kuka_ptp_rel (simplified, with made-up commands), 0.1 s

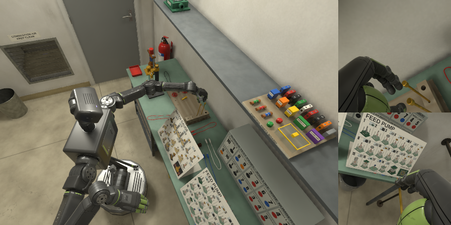R joints 29 94 17 137 -81 93 -132, 305 -315 1205, -1 0 -100, 100 0 -1, 96, tips 15 -12 123, 21 106 124, 4 106 125, -13 107 122, -28 104 102. L joints 82 44 -65 57 46 -72 42, 677 449 1076, 6 5 -100, -85 -52 -8, 21, tips 15 -29 124, 24 -64 126, 7 -65 126, -10 -40 66, -21 -39 60. Torso joints 470. Base. Camera 441 -472 2114, -1 60 -80, 100 6 4

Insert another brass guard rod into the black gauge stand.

R: PTP_REL {A1 -0.05, A2 0.06, A3 -0.02, A4 -0.02, A5 -0.01, A6 -0.09, A7 -0.01}
L: PTP_REL {A1 -0.51, A2 -0.18, A3 0.00, A4 -0.46, A5 -0.16, A6 0.68, A7 0.03}
L: GRIP(21.0)
